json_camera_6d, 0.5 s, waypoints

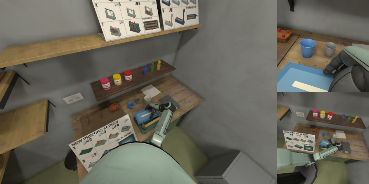R 98 211 917, -39 75 54, -36 -66 66, 62, tips 21 2 150, 20 113 152, 8 54 76, -14 51 67. Base. Head -2 47. Camera 918, 0 -68 -73
{"arm": {"position": [0.098, 0.211, 0.917], "rotation": [-0.846, -0.067, -0.529, -0.359, -0.663, 0.657], "gripper": 0.062, "thumb": [0.021, 0.002, 0.150], "index": [0.020, 0.113, 0.152], "middle": [0.008, 0.054, 0.076], "ring": [-0.014, 0.051, 0.067]}, "base": [0.000, 0.000, 0.000], "head": [-0.036, 0.819]}

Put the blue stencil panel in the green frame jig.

{"arm": {"position": [0.133, 0.236, 0.930], "rotation": [-0.764, 0.009, -0.645, -0.505, -0.630, 0.590], "gripper": 0.047, "thumb": [0.021, 0.037, 0.149], "index": [0.022, 0.078, 0.153], "middle": [0.008, 0.054, 0.076], "ring": [-0.013, 0.051, 0.067]}, "base": [0.000, 0.000, 0.001], "head": [-0.036, 0.819]}
